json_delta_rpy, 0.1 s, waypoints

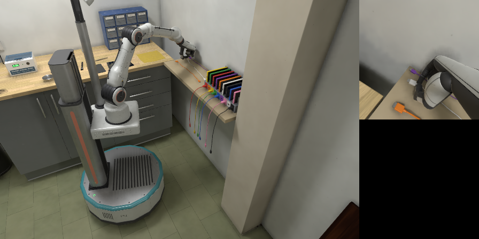R 612 533 923, -2 16 -99, 93 36 4, 0, tips 24 57 154, 26 76 156, 9 64 89, -14 60 79, -31 59 72. Base. Camera 241 -1273 1728, 13 78 -61, 98 -18 -1

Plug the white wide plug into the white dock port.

{"arm": {"position": {"x": 0.0, "y": 0.0, "z": 2.3}, "rotation": {"roll": 0.0, "pitch": -0.2, "yaw": -0.8}, "thumb": {"thumb_x": 1.4, "thumb_y": 7.7, "thumb_z": -3.5}, "index": {"index_x": 1.6, "index_y": -7.9, "index_z": -4.4}, "middle": {"middle_x": 0.0, "middle_y": -0.9, "middle_z": 0.7}, "ring": {"ring_x": -0.4, "ring_y": -0.5, "ring_z": 0.4}, "little": {"little_x": 1.0, "little_y": -0.9, "little_z": 0.4}}, "base": {"forward": -0.3, "left": -0.2, "turn_left": 0.0}}
